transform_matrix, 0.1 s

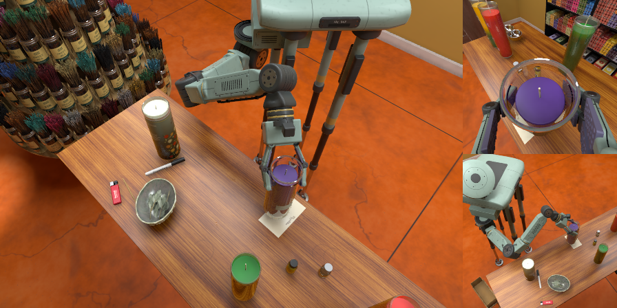R 173 662 190, -7 77 -63, 100 9 0, 73. Camera 298 1026 840, 1 -57 -82, -100 0 -1
matrix: -0.053 0.996 -0.072 0.173 0.626 0.089 0.775 0.662 0.778 -0.004 -0.628 0.190; gripper: 0.073

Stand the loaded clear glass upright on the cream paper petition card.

matrix: -0.065 0.994 -0.086 0.158 0.625 0.108 0.773 0.670 0.778 -0.004 -0.628 0.180; gripper: 0.060
